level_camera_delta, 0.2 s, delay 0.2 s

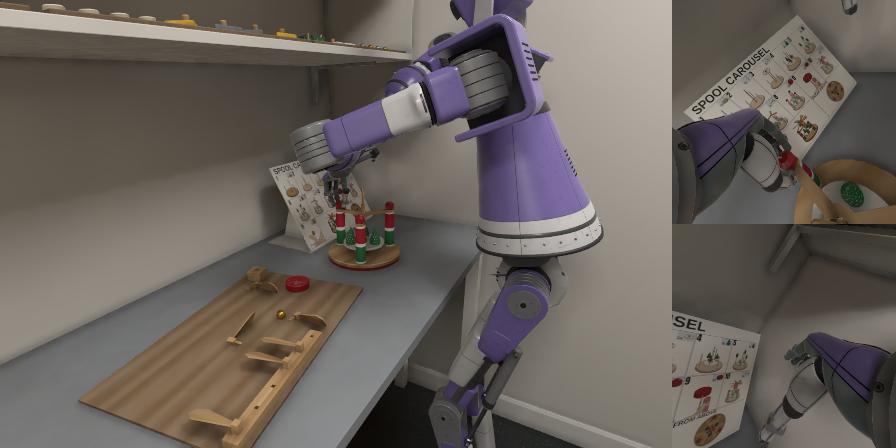R 111 209 1392, -5 91 42, -11 -42 90, 96, tips 15 -12 123, 21 106 124, 4 106 125, -13 107 122. L -3 343 1179, 3 100 3, 54 1 -84, 29, tips 15 -25 124, 24 -69 125, 6 -69 126, -10 -40 65. Base. Camera 501, -1 33 94, 100 4 0

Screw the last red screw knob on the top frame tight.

R500500500t500500500i500500500r500500500 L500500501498419499501t500500500i499499500m500501500r500500500 B500500500
